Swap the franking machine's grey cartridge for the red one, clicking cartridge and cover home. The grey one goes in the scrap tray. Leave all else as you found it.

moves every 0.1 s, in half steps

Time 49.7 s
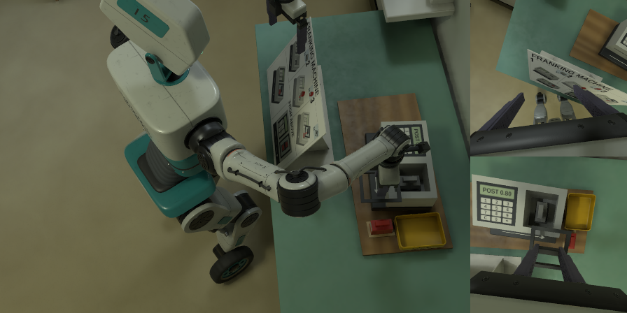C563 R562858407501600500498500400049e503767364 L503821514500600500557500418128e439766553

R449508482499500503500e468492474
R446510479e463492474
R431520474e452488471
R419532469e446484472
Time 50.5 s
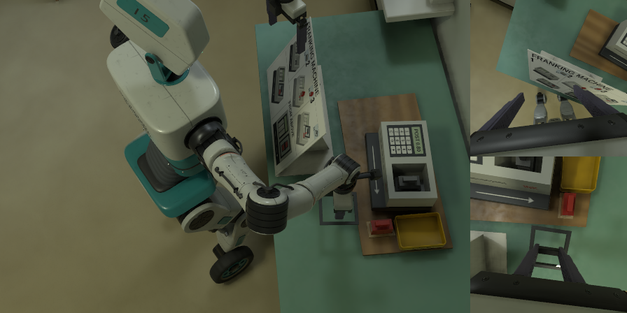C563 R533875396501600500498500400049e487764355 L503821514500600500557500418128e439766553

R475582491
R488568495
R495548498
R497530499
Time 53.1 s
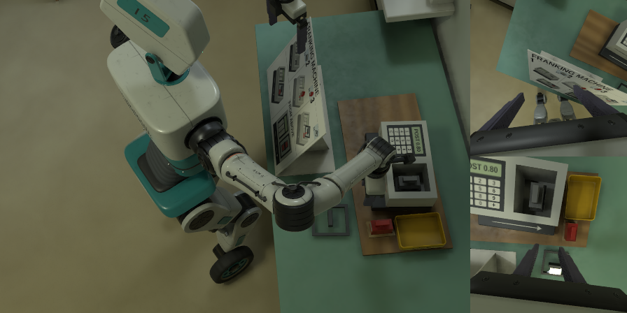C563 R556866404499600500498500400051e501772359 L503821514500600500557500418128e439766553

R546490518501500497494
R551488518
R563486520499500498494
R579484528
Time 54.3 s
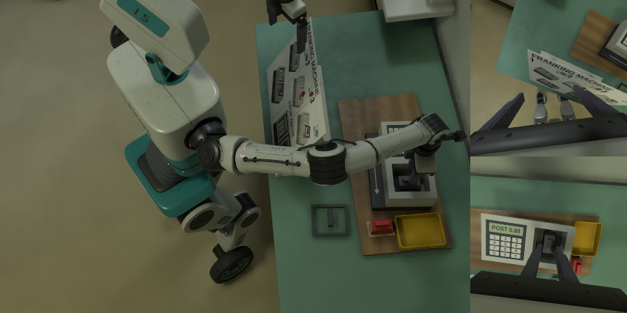C563 R587862416500600500498500400034e521775386 L503821514500600500557500418128e439766553

hold
R499500498500500500497
hold
hold
hold
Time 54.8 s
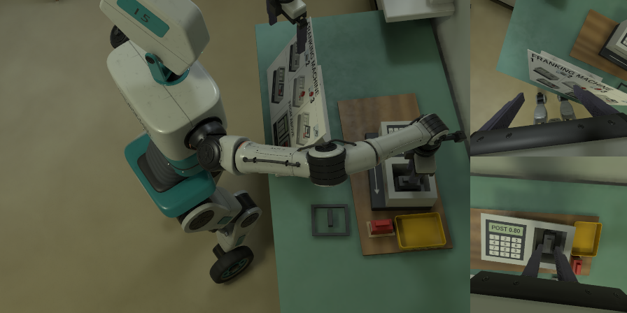C563 R587862416500600500498500400031e521775385 L503821514500600500557500418128e439766553

R502520499498500501500
R502542499
R500548500
R500542500
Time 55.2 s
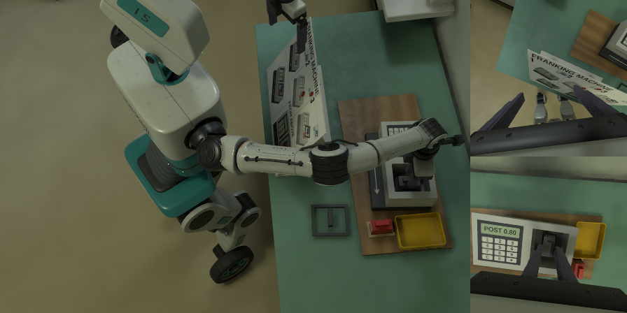C563 R587870416500600500498500400031e523778386 L503821514500600500557500418128e439766553

R500524500500500500500
hold
R501500502
R501500502500500500469
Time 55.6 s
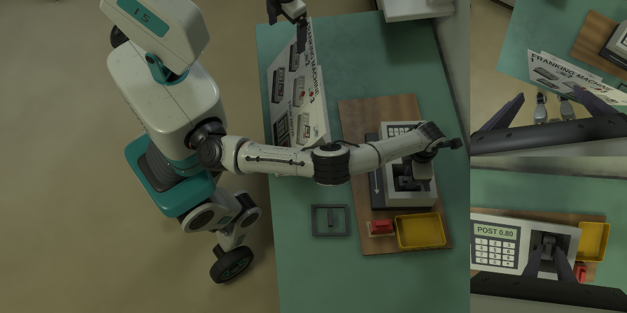C563 R587873416500600499498499400031e524779387 L503821514500600500557500418128e439766553

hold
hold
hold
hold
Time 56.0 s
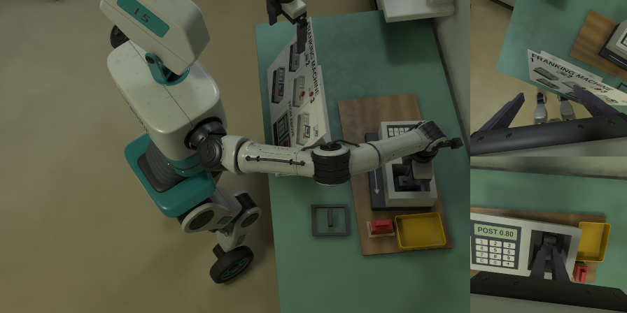C563 R587873416500600499498499400013e524779387 L503821514500600500557500418128e439766553

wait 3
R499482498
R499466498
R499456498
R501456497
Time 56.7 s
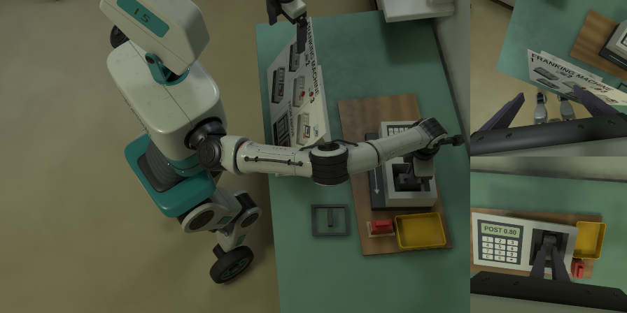C563 R587867416500600500498500400014e522777386 L503821514500600500557500418128e439766553

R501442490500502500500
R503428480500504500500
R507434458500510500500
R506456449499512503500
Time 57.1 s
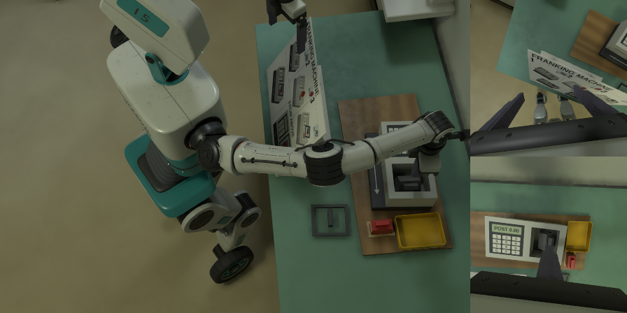C563 R588853411500600500494500400000e519772383 L503821514500600500557500418128e439766553

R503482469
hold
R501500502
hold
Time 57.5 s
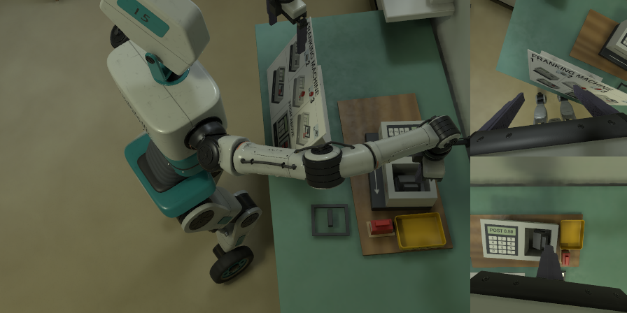C563 R589850407499600500491499400000e519772383 L503821514500600500557500418128e439766553

hold
R499502503496514500510
R499506507491530500517
R499510514487546498500
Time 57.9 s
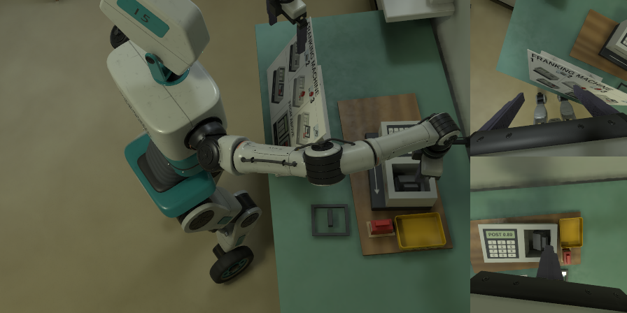C563 R589851408499600496480496402000e520772385 L503821514500600500557500418128e439766553

R498512517484560495529
R498512517482566492500
R498514517481566490512e510494544
R498516517480568488500e513508536
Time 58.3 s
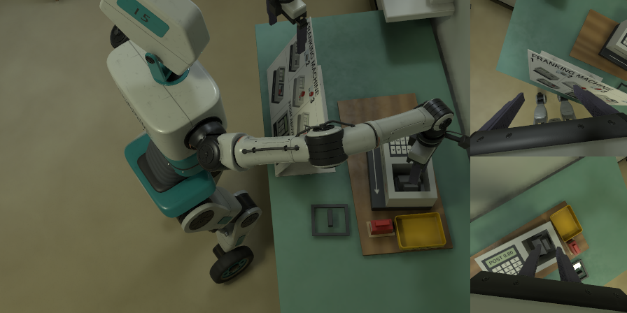C563 R588854412499599483437486424041e521769395 L503821514500600500557500418128e439766553

R498516517481568485512e516518530
R499518519482566483500e514518531
R499520519482566480510e515518535
R498522517482562480500e514522534
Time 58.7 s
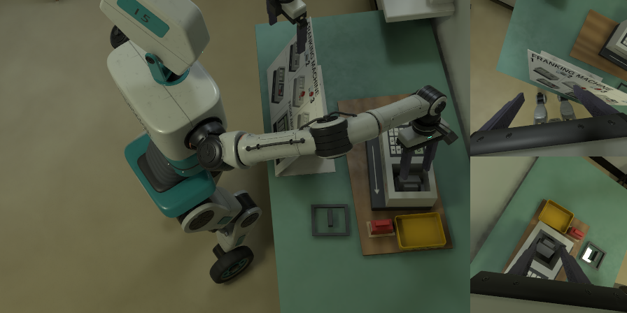C563 R588858416499595469406488467063e525773402 L503821514500600500557500418128e439766553

R498526517484558479505e515526533
R498530513486544483500e511522528
R499530507492528489500
R500518504497514495500
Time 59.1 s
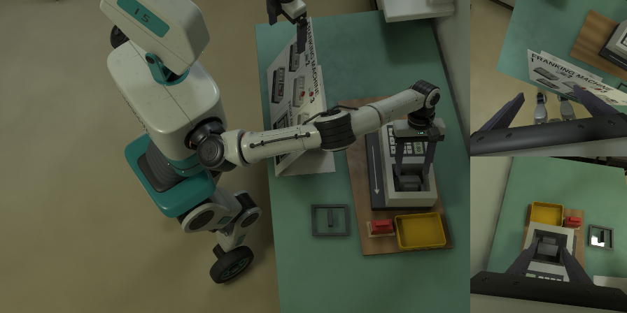C563 R587864418498591459400499501068e527778409 L503821514500600500557500418128e439766553

hold
hold
hold
R501512493
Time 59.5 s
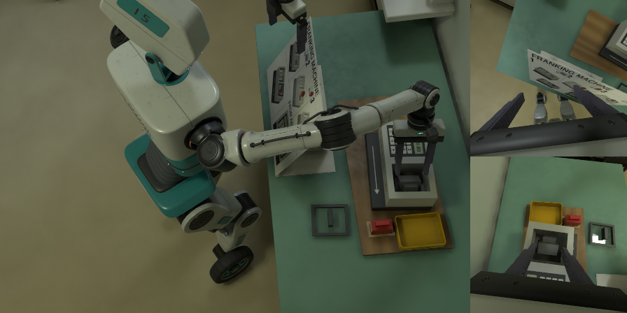C563 R587865418498591459400500503068e528778409 L503821514500600500557500418128e439766553

R501524488
R500530487
R501532486501498497500
R501530486
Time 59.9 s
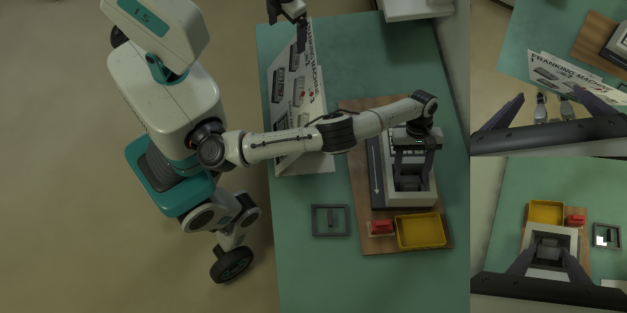C563 R588872415499591460400500502068e528780408 L503821514500600500557500418128e439766553

R501524488
R499514494
hold
hold
R500498500500500500478
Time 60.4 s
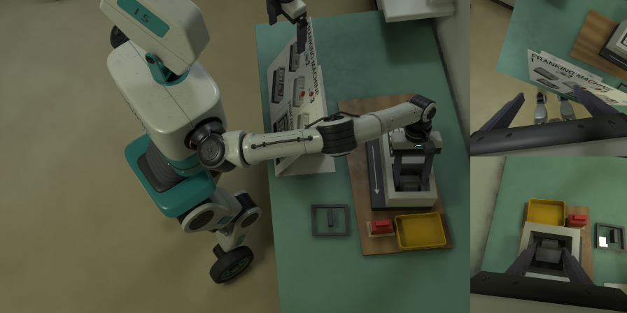C563 R587874414500591460400501502068e529781407 L503821514500600500557500418128e439766553

hold
hold
hold
hold
hold
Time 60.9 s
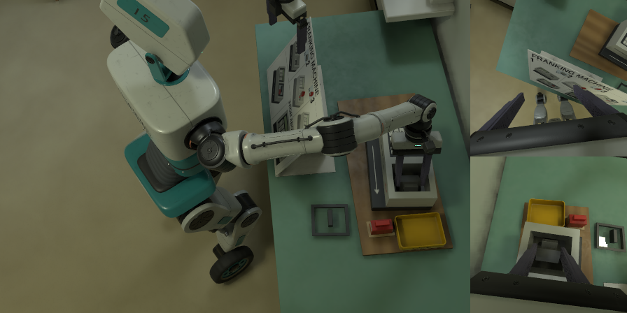C563 R587874414500591460400500502059e528781407 L503821514500600500557500418128e439766553

hold
hold
R500484500
R500466500
R502454499
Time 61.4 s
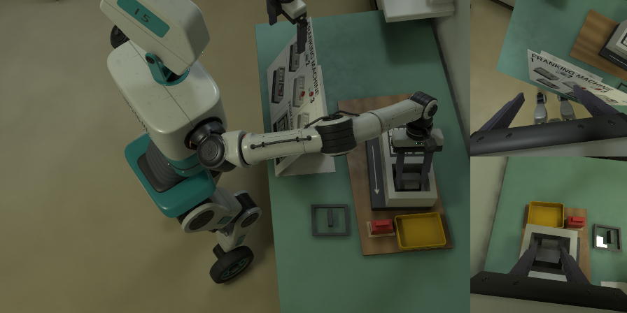C563 R587869414500592460400500502059e528780406 L503821514500600500557500418128e439766553

R502450495503500501500
R501436486510500501500
R501426472516498500500
R502442458525496500500
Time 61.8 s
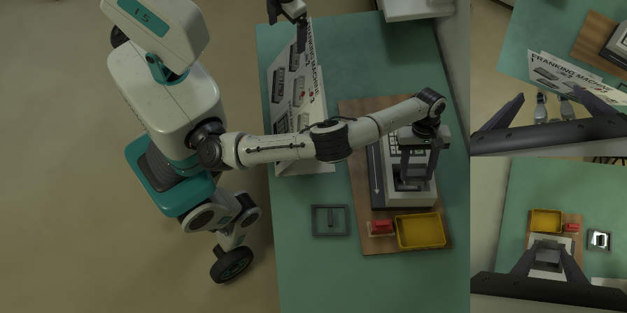C563 R588855410500595469400500500059e524773399 L503821514500600500557500418128e439766553

R505468450530496502500
R506490451531496503500
R506500456528498501500
R504506466521498500500
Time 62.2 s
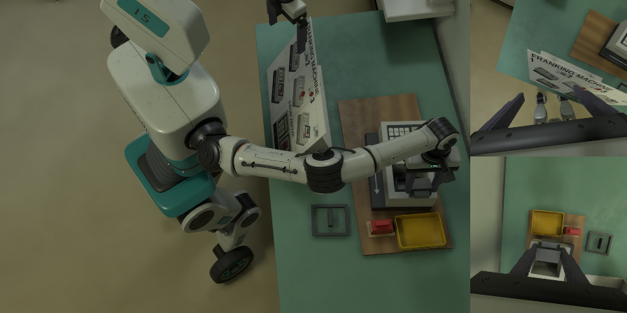C563 R589853399500600491400500498059e520775381 L503821514500600500557500418128e439766553

R504508473516498500500
R503514469518498499500
R505522459525496500500
R505540450531496499500
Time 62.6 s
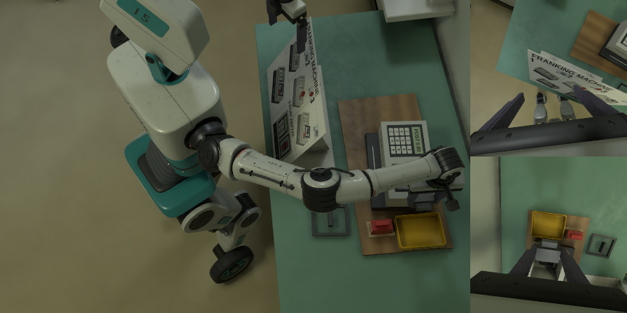C563 R590857391500600508400500495059e517781372 L503821514500600500557500418128e439766553

R505560447531496499500
R505576459527498499500
R504584473518498499500
R503570485508498498500
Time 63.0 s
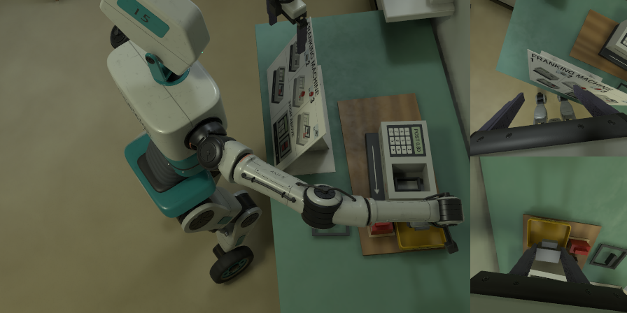C563 R591874383499597526400501493059e517792367 L503821514500600500557500418128e439766553

R503548494504500498500
R501524497
hold
R500500500
hold
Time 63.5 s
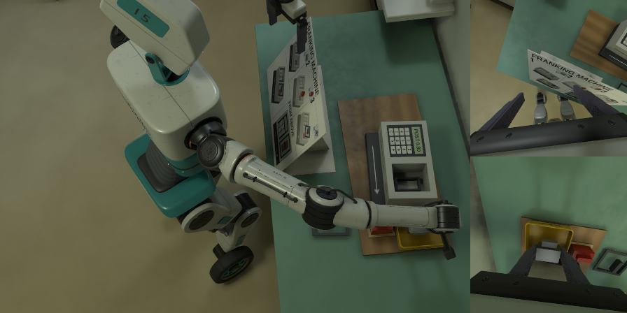C563 R591878383500596527400502494059e518795367 L503821514500600500557500418128e439766553

R500504500
R503518501e507498512
R503534501e513500520
R504536498e515508519
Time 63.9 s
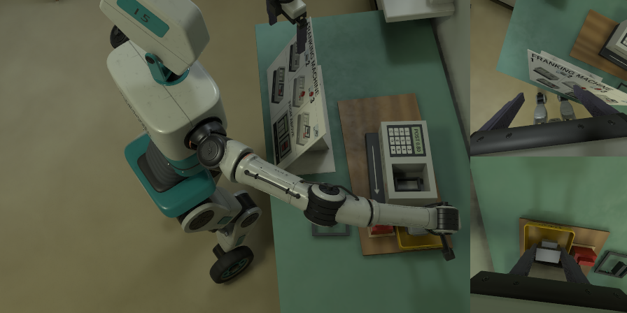C563 R591882383500596527400502494059e520795370 L503821514500600500557500418128e439766553

R503528496500500500513e510508515
R502514499
hold
hold
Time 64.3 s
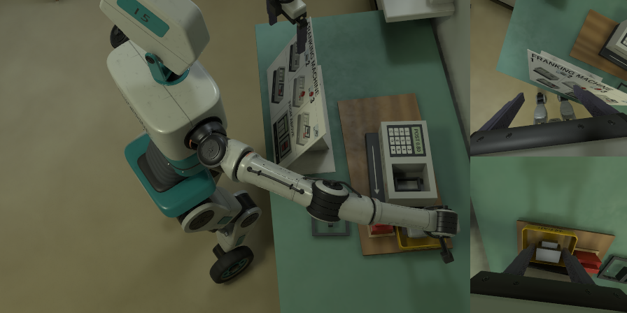C563 R591886383500596527400502494072e521796372 L503821514500600500557500418128e439766553

R500500500
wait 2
R499480494
R497460490498504501495
R486450492497522506500
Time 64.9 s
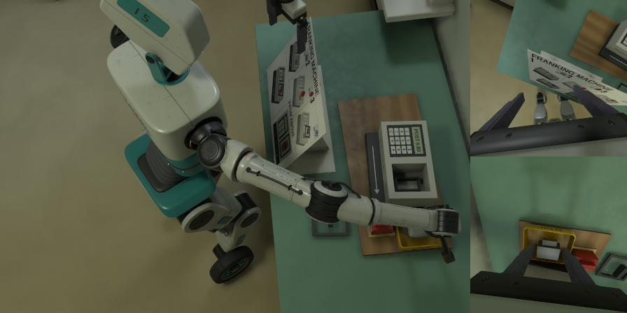C563 R591882382500596526400501495072e520794370 L503821514500600500557500418128e439766553

R475452495492542511488
R466464500489556513500
R462478505490564515494
R461484508489566513500
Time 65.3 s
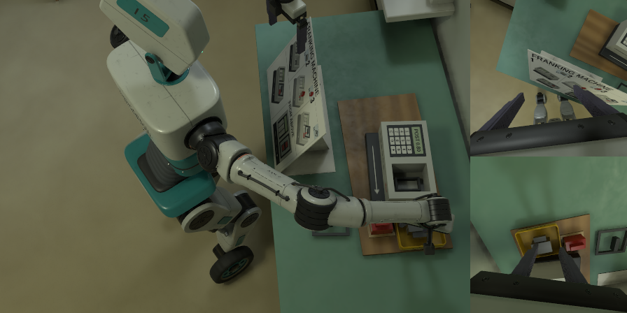C563 R584874381501598520406494534054e512786363 L503821514500600500557500418128e439766553

R461486508489566513493
R462486509490568510500
R462486509489568508494e483442514
R459486509489568508500
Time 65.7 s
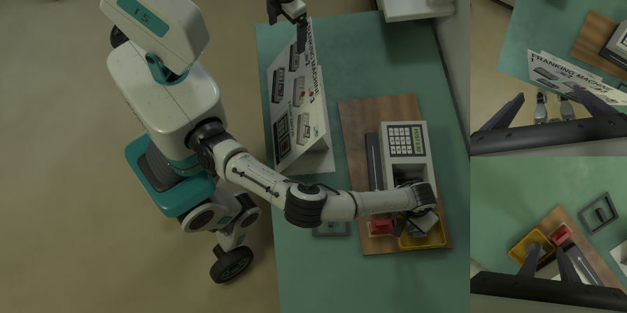C563 R576871383501599510436493576041e507775363 L503821514500600500557500418128e439766553

R459488509490566507494
R464492508491564505500
R467496506490560503497
R473504505492546502500
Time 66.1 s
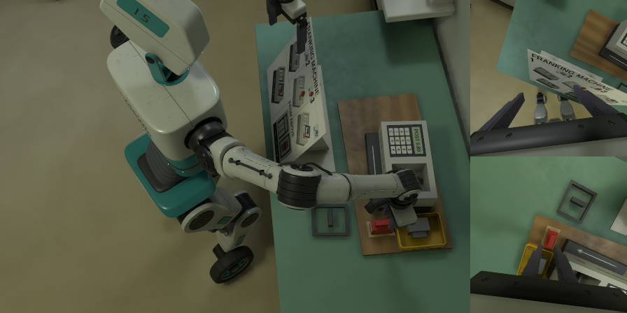C563 R568869385501600502479498598032e504763369 L503821514500600500557500418128e439766553

R481510503494532501500
R490508503498516501500
hold
R500500500500500500500
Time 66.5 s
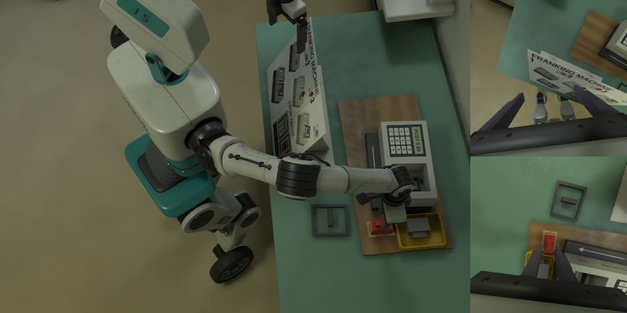C563 R565871386500600500494500600032e504761371 L503821514500600500557500418128e439766553

hold
hold
R500512500
R501526497501498502500
R501538497
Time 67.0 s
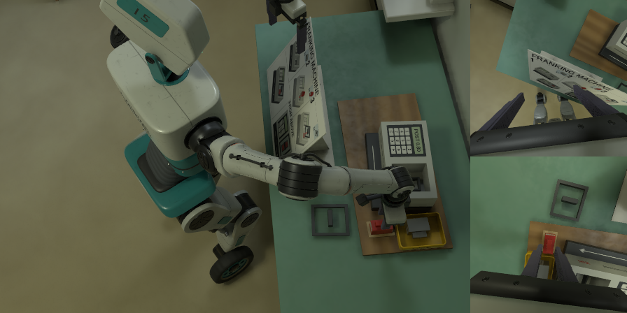C563 R565873385500600500494500600032e505762371 L503821514500600500557500418128e439766553

R500544500
R500536500
R500526500
R502514499
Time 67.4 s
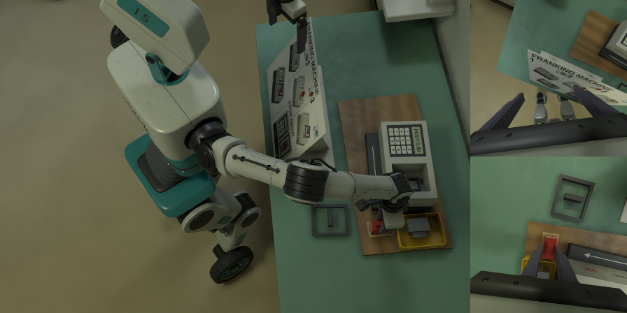C563 R565881385500600500493500600032e509766371 L503821514500600500557500418128e439766553

hold
hold
R500500500502500499468
hold
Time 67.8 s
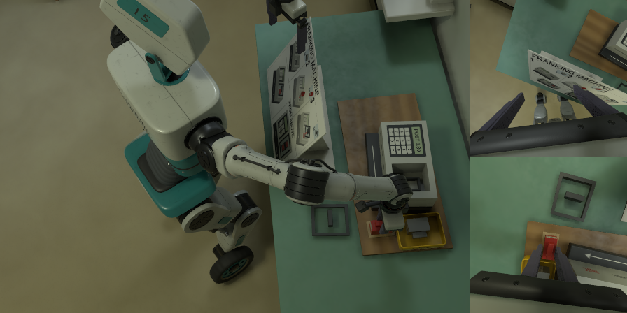C563 R565882385500600500493500600032e509767371 L503821514500600500557500418128e439766553

hold
hold
hold
hold
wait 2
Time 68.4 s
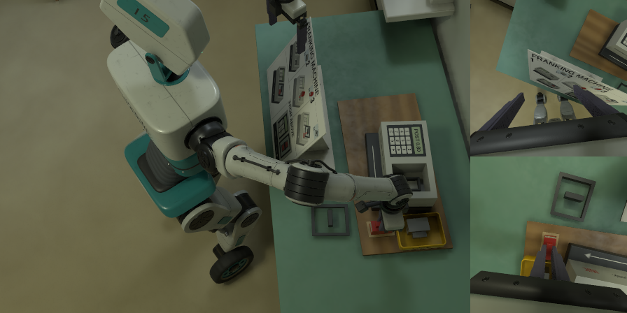C563 R565882385500600501493499600013e509767370 L503821514500600500557500418128e439766553

R500486500
R500470500
R501452502
R503438505
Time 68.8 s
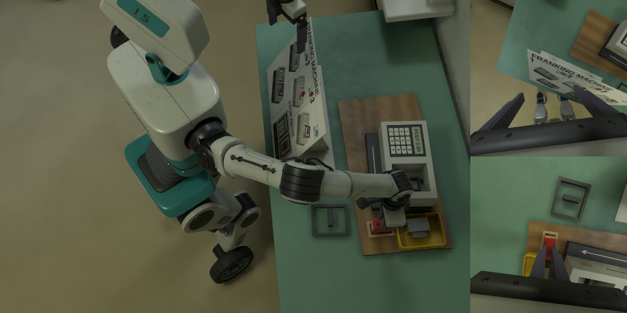C563 R565874385500600500493500600013e506764371 L503821514500600500557500418128e439766553

R508422511
R513410520498502501500e484464520
R523412533500504500500e495468532
R532424546501504502500e508486527
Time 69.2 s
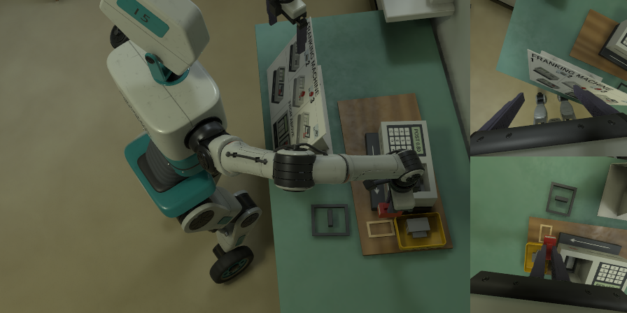C563 R569855391500600500495500600013e503756375 L503821514500600500557500418128e439766553

R538446552501504502500e520506521
R538468550500504500500e526510527
R532484542e525512521
R527490538502502499500e524516514
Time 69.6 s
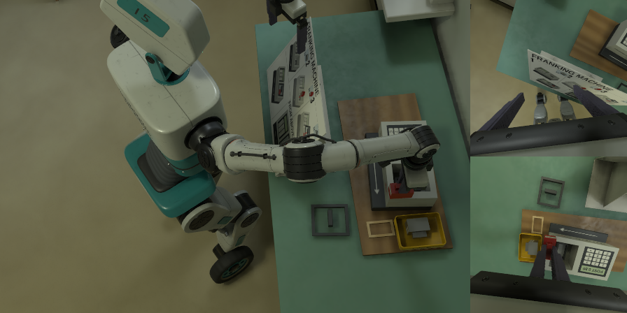C563 R577849402499600500498500600013e508758380 L503821514500600500557500418128e439766553

R533500544502504499500e529518528
R541510555502506499500e540524540
R543528559e543534538
R536548549499504498500e540538535
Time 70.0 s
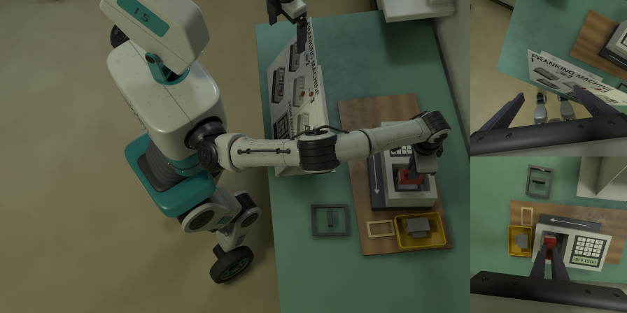C563 R585853413499600501501499600013e516764388 L503821515500600500557500418128e439766553

R522558529e528532526
R510554515e517524514
R503542505e511516503
R501530502502500499500e506510499
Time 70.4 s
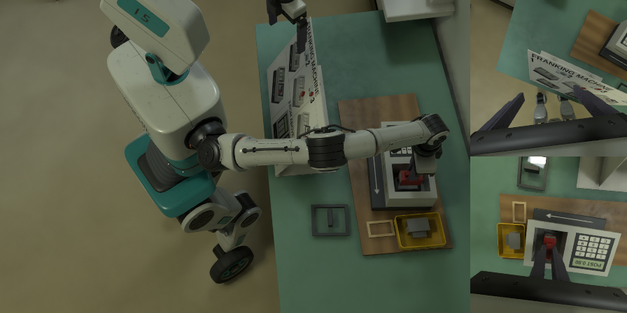C563 R587864416500600500502500600013e521770392 L503821514500600500557500418128e439766553

R502516499
R499506498
hold
hold
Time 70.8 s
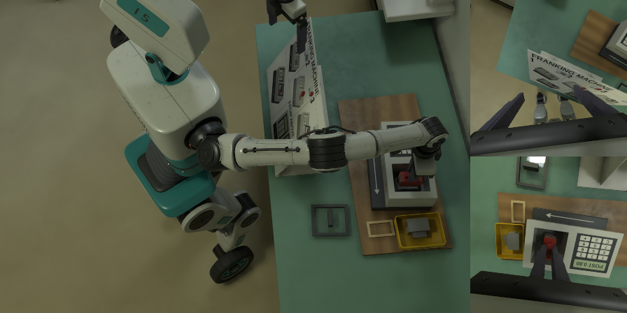C563 R587865416500600501502499600013e521771392 L503821514500600500557500418128e439766553

R500508500
R498518501497500499500
R498520501
R500516500500500500500
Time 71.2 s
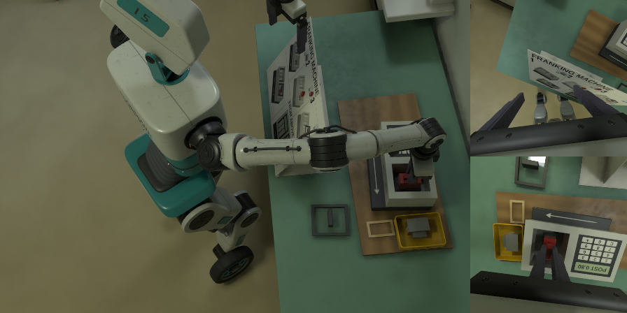C563 R587869416500600500502500600013e522771392 L503821514500600500557500418128e439766553

R500516500
R500518500
R500512500
hold
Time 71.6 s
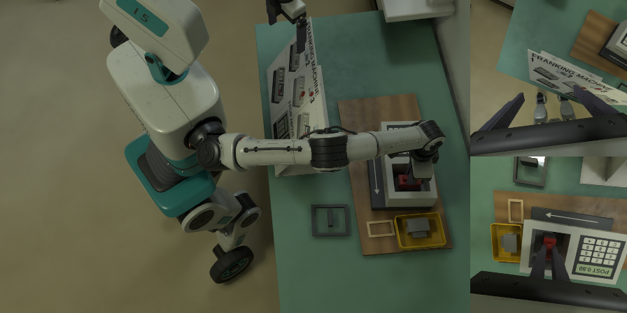C563 R587871416500600500502500600013e523773392 L503821514500600500557500418128e439766553

R500506500
hold
R500504500
R500512500
R500522500
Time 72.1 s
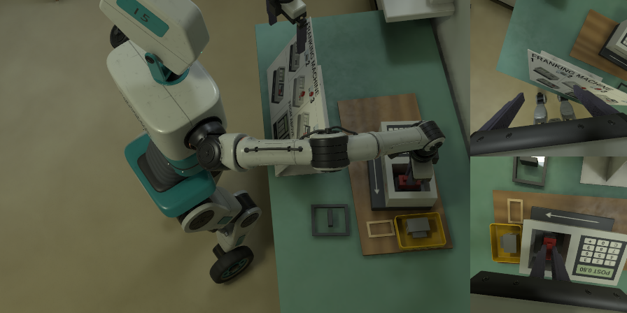C563 R587872416500600500502500600013e523773393 L503821514500600500557500418128e439766553

R500528500
R500532500
R500528500
hold
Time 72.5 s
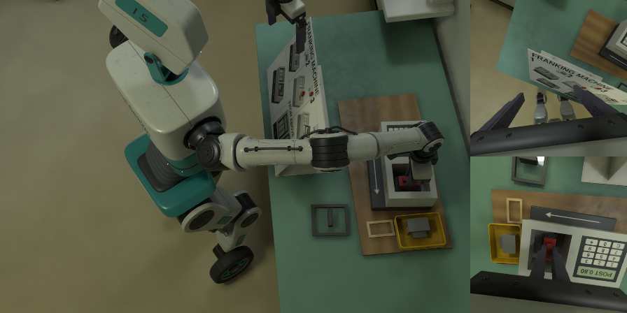C563 R587873416501600500502500600013e524774393 L502821514501600500557500418128e439766553

hold
R499510498
R499498498
R500496500
hold
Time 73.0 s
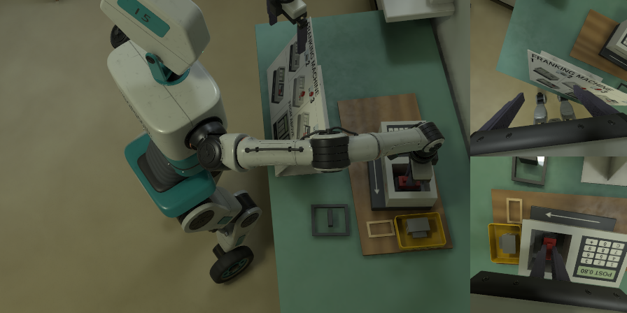C563 R587873416500600500502500600013e523773393 L503821515500600500557500418128e439766553

hold
hold
hold
R500500500500500500519
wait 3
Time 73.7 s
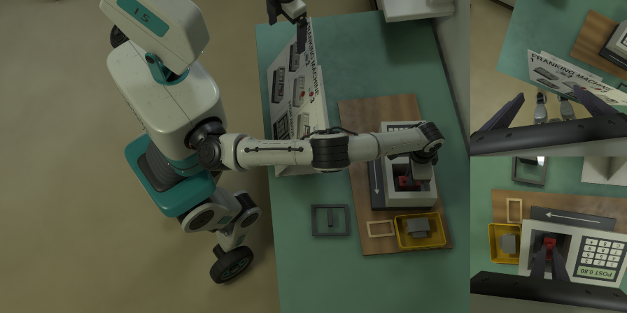C563 R587873416500600500502500600013e523774393 L503821514500600500557500418128e439766553

hold
hold
R498498501
R498486501
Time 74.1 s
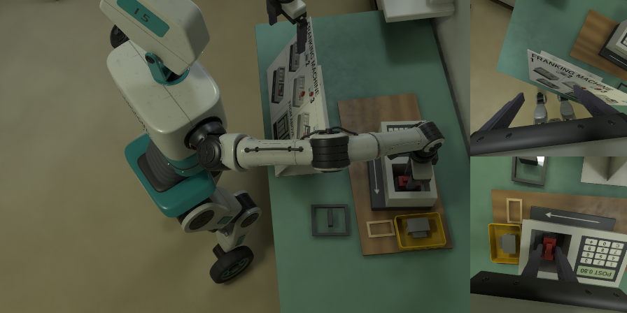C563 R587873416500600500502500600032e523773393 L503821514500600500557500418128e439766553

R497470499
R488456495
R471452488500500500508
R442466477
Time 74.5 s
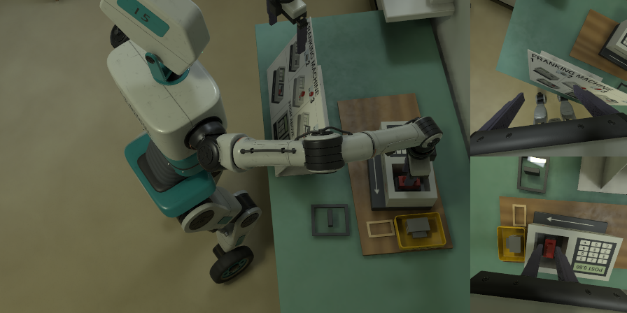C563 R583863415501600500502500600032e519768389 L503821514500600500557500418128e439766553

R417486468499500503514
R404504466
R399518464501502502513
R399524464
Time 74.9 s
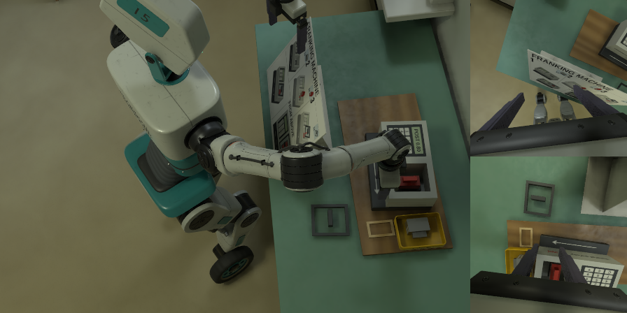C563 R561865407501600501503499600054e506759376 L503821514500600500557500418128e439766553

R399526464499500503506
R399526461
R402528462498500501505
R408536464e455484479
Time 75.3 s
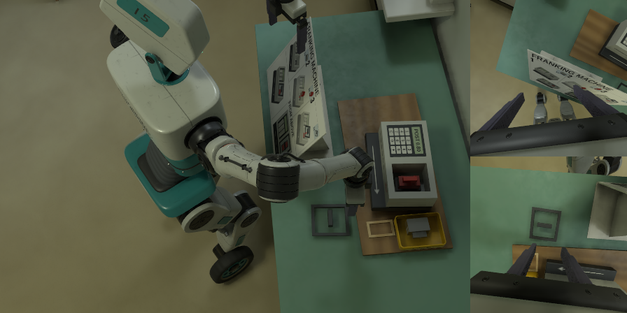C563 R540871398501600500503500600065e494754368 L503821514500600500557500418128e439766553

R418542470e468498479
R444542480
R469538489
R485524494
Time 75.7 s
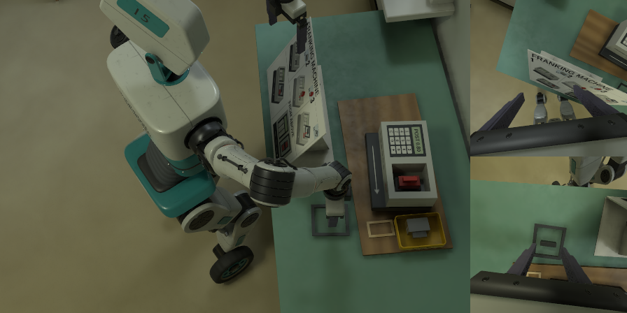C563 R529880395500600500503500600065e490754366 L503821514500600500557500418128e439766553

hold
hold
hold
R501514502
R500528500
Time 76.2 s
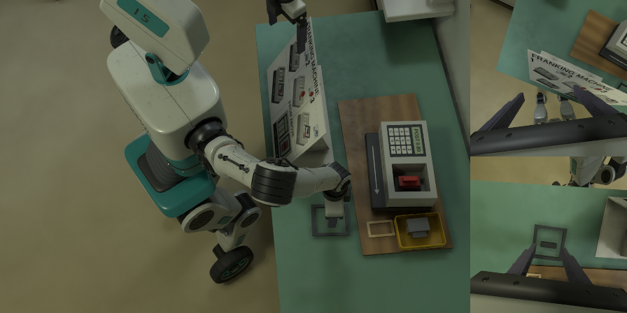C563 R529881395500600500503500600065e492755366 L503821514500600500557500418128e439766553

R500540500501498502500
R500544500
R502538499
R500528500
